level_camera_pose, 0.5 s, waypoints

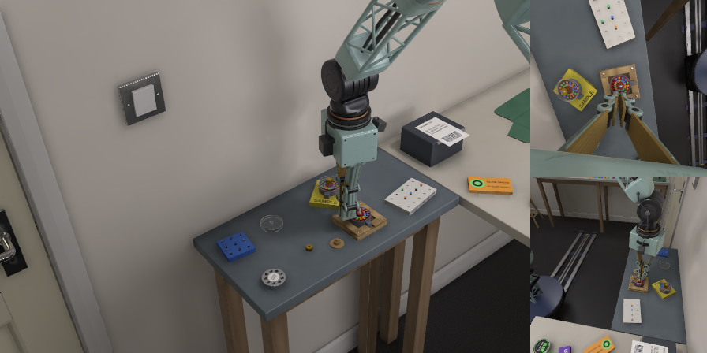R 123 939 1113, 0 100 0, 28 0 -96, 4. Camera 990, -4 60 80, 100 7 0
R531735528500600500528500404004

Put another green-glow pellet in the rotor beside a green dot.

R531735528500600500528500404019
